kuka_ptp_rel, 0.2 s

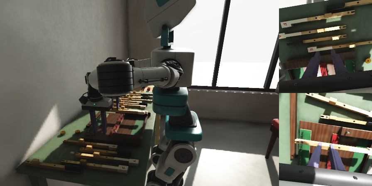R joints 79 10 -82 99 -100 97 -4, 385 19 101, 0 0 -100, -100 -2 0, 25. L joints 115 66 -123 125 -87 77 -33, 365 291 102, 0 0 -100, 100 2 0, 36. Torso joints 355. Base. Camera 48 871 525, 19 -92 -34, -98 -20 -1

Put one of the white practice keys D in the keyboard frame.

R: PTP_REL {A1 -0.72, A2 -0.09, A3 -0.69, A4 -0.54, A5 -0.88, A6 -0.78, A7 -0.41}
R: GRIP(15.1)
